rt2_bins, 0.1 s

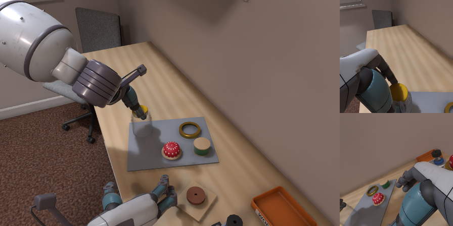R 614 199 102, 30 81 -50, 94 -35 1, 105, tips 21 -5 154, 30 121 155, 6 121 154. L 705 466 112, 43 2 -90, 1 -100 -1, 27, tips 21 -24 153, 22 -89 154, 9 -54 83. Camera 559 -123 570, 31 72 -63, 91 -42 -2

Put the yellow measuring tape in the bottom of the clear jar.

0 128 128 128 128 128 128 28 128 128 128 128 128 128 128 128 128 128 128 128 128 128 128 229 128 128 128 128 128 128 127 128 127
